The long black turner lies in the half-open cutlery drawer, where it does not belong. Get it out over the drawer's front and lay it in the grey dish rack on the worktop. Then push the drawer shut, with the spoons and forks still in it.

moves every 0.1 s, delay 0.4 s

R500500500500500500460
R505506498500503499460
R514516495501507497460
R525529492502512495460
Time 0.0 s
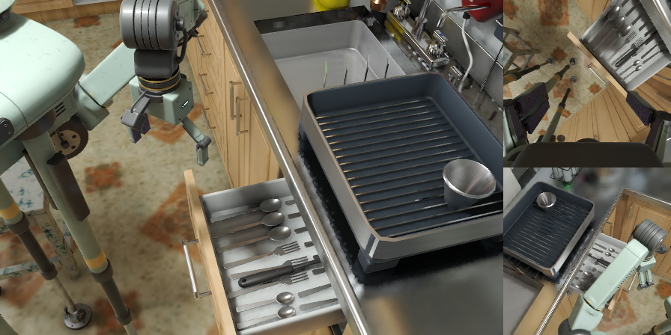C549 R468650389500600500588500452120e464632469

R534540488503517493460
R539545486504520492460e512516494
R540547486505521492460e508511495
R540548487505521492460
R540549487505521493465
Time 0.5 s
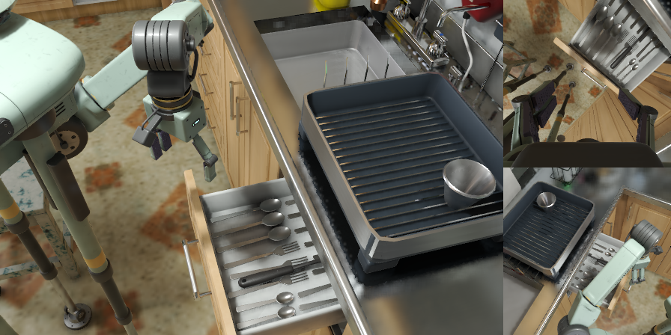C549 R474657388504600501583497444101e468636467

R539549487505520494500
R538550487506520494500
R535548489505517494500
R532544490504513495500
R528540492503508496500
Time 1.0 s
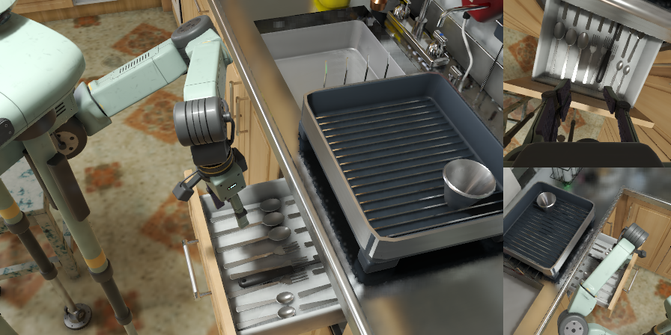C549 R497685380519598507552496415051e475646463

R524535493502504496500
R519530495
R513526497500501498500
R508522499
R505516501
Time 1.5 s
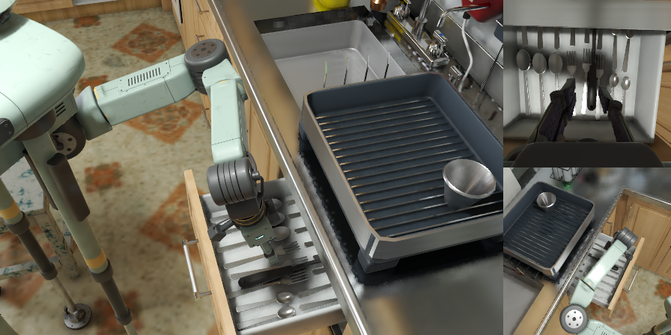C549 R514708375528595510530501405039e480657458

R502509501
hold
hold
hold
R500501500e501505500
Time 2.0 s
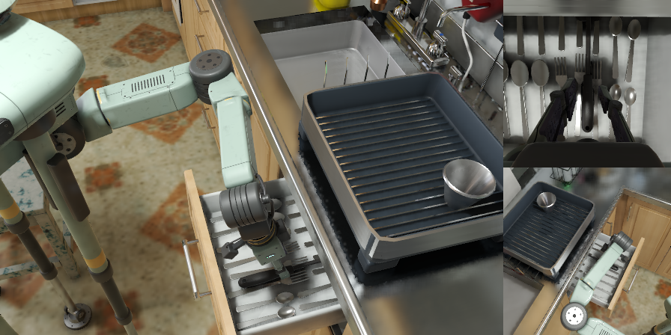C549 R519720374531595510529500404039e482663456

R500504500
R501506500
R501505500
R501505499
R500505499
R500506500
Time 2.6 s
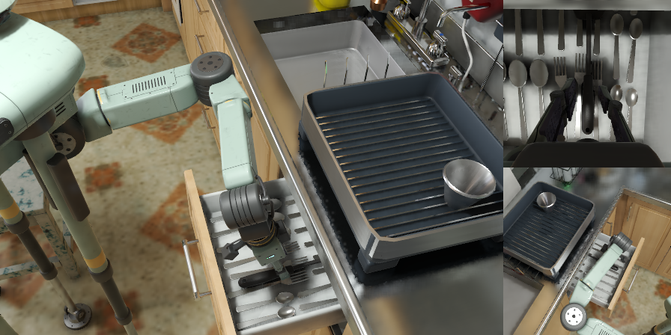C549 R519721374531595509529500404039e483665457

R500506500
R500506500
R500505500
R500505500
R500504500
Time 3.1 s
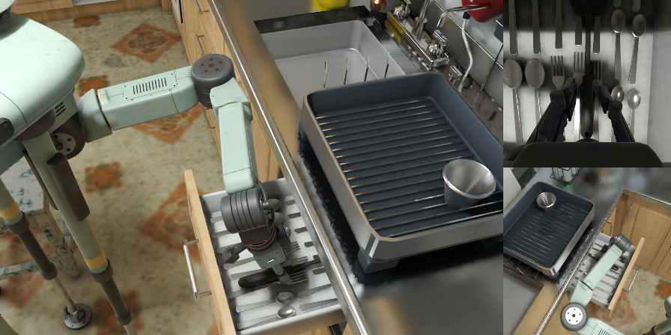C549 R519724374531595510529500404039e483666457

R500504500
R500500500
hold
hold
hold
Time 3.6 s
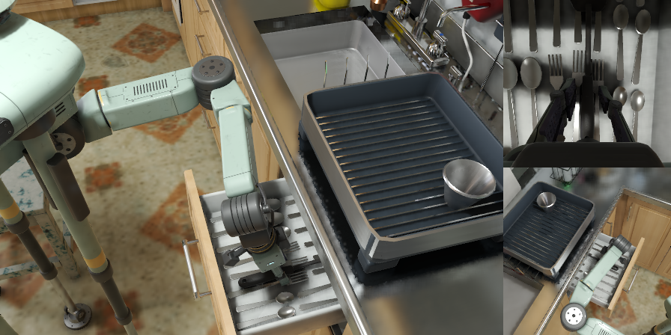C549 R519726374531595510529500404039e483667457

hold
hold
hold
R500499500500500500461
hold
hold
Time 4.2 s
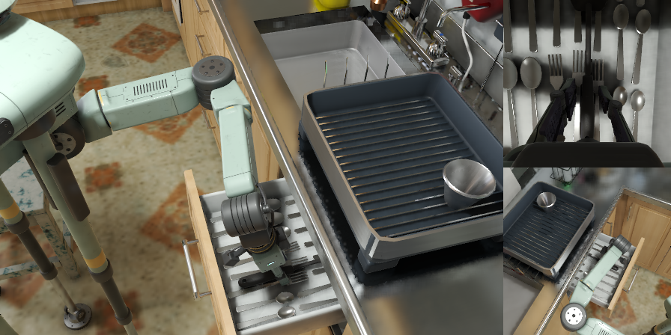C549 R519727374531595510529500404039e483667457

hold
hold
hold
hold
hold
R500499500
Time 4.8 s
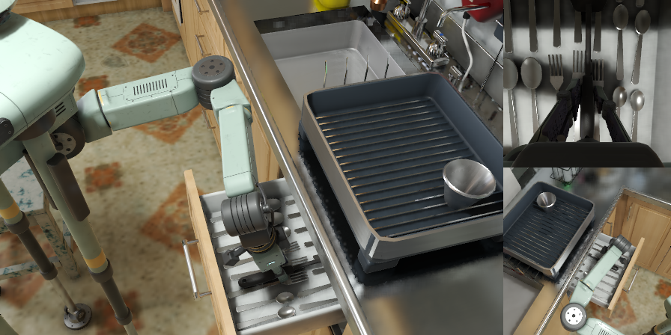C549 R519726374531595510529500404024e483667457

R500493500
R500487500
R500490500
R500496500
R500499500500500499500
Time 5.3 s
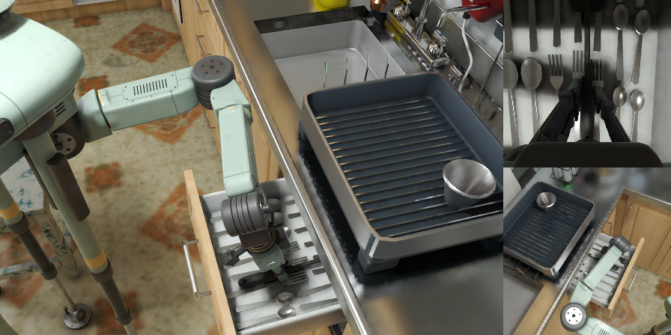C549 R519726374531595510529500404021e483667457

hold
hold
hold
R500495500e500496500
R500487500e500488500
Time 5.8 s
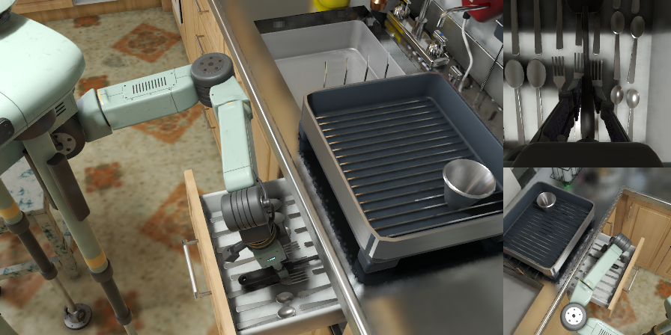C549 R519723374531595509529500404020e483665457

R500478500e500480500
R500474500e500476500
R500474500e500475500
R500475500e500475500
R500481500e500479500
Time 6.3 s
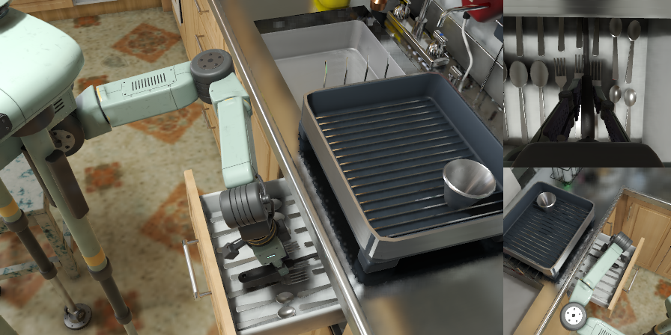C549 R519720374531595509529500404020e483663457

R500490500e500486501
hold
hold
hold
hold
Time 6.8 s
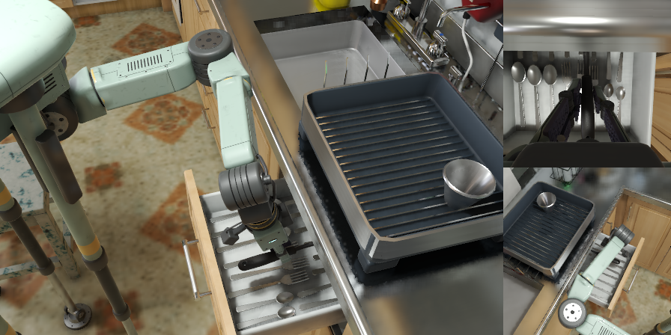C549 R519707374531595509529500404020e483650457

R499498500500500501500
R496493498499500505500
R492488496497500510500
R486483494496500513500
R483481492496500514500
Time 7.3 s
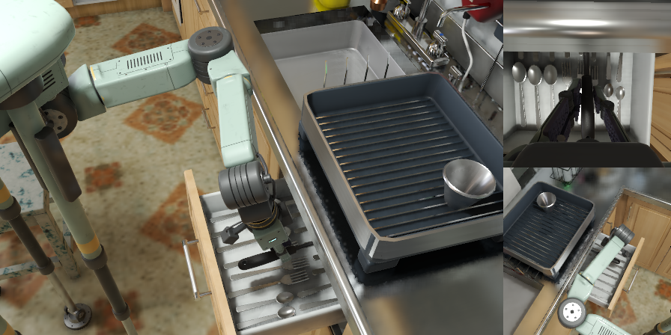C549 R519706374531595509529500404020e483649457

R480481491497500513500
R478484491497500510500
R474485490498500507500
R471486489498500506500
R467487488499500505500e498485496
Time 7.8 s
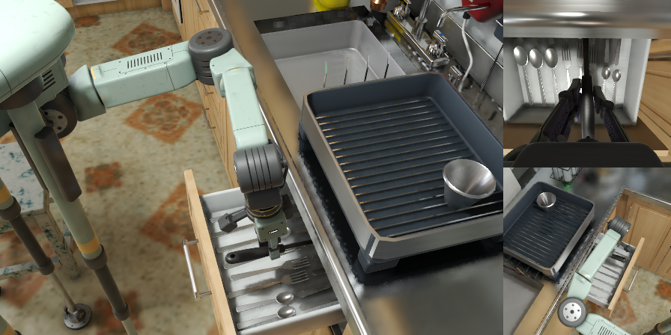C549 R514700371514599504529500404020e483649456

R464487487499500504500e497479495
R459484485
R455482483
R454478482500499499500
R459473483501497496500
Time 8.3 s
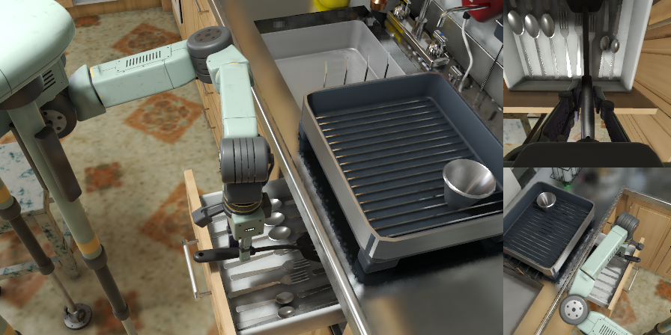C549 R498691365499600500529500404020e483646453

R470466485503493491500e494473474
R485462490505490488500
R501462496506489486500
R514462501506490486500
R526463505507489486500
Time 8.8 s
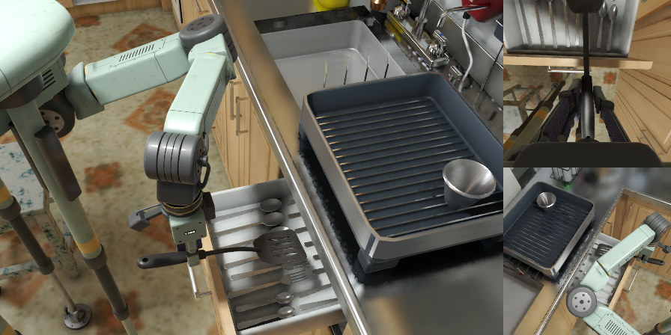C549 R475679356503600501532500405020e482635446

R535465509507488487500
R542469513506489489500
R548473517505490491500e494491499
R551479519504491493500e499498501
R551485520504492494500e500500502
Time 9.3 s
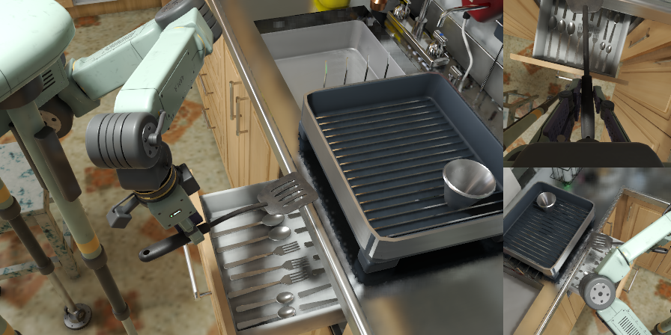C549 R479661355524596514549500413020e474617435

R552488521503492495500e500501502
R552490522502492495500
R552492523502492495500
R553493524502493496500
R553494524502493496500
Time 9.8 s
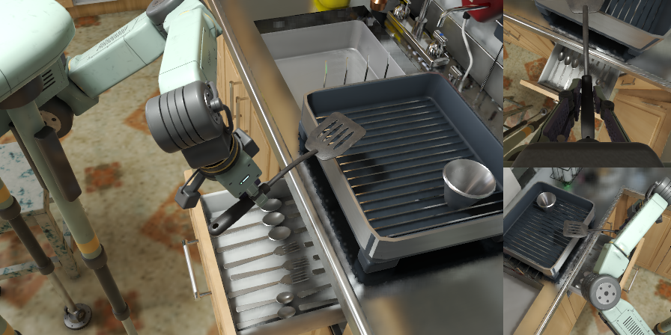C549 R506647365534590528566499424020e471612435

R553495525502493496500
R551495524503493496500
R549496523503493496500
R547498522502493496500
R544501520502493497500
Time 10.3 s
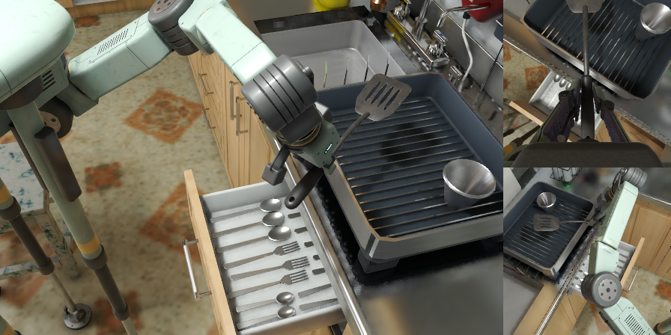C549 R534642378534587536576497435020e472614433

R539507517502493497500
R532514512502493497500
R524523507500494499500
R516530501498496500500
R510533496496498502500
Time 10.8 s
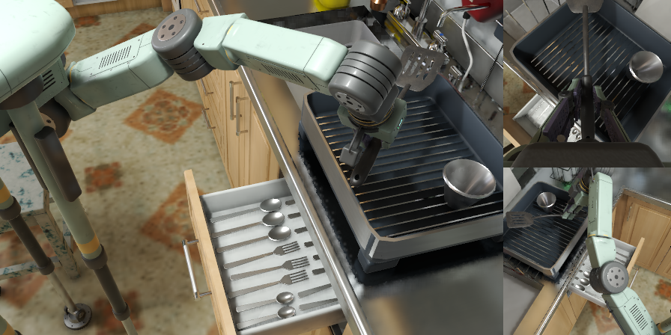C549 R558641390532584544584496447020e475619421

R507533494494500503500
R505530494492501504500
R504527498491501504500
R503524499491501505500
R502521501492500504500
